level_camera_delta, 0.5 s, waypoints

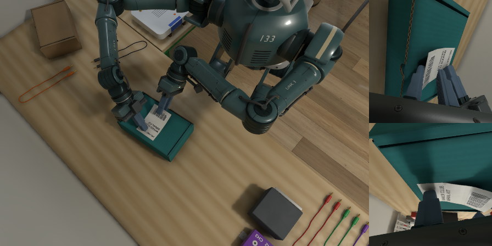R -162 856 326, 38 79 -49, 56 22 80, 0. L -97 842 386, -41 71 -58, -41 -71 -58, 22. Base. Camera 1725, -2 93 37, 100 2 0

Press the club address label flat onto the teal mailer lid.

R500503500500500500500 L527467510500501500538 B500500500
